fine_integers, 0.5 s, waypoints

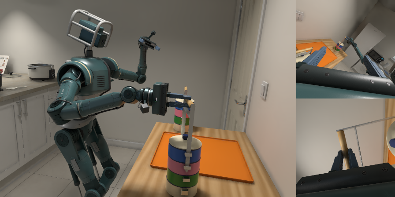R 650 -507 352, 100 -3 0, 0 0 -100, 17. L 362 207 532, 45 -89 -13, -81 -46 37, 110. Base. Camera 669 -1280 544, -20 95 -24, 98 21 5
64959,-50662,35246,-11935,12376,-12283,1684,36184,20657,53165,17364,-6605,12078,11000,0,0,0

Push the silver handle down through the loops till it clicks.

65013,-50576,28851,-11942,12380,-12278,0,36176,20669,53177,17365,-6602,12080,11000,20,-9,0
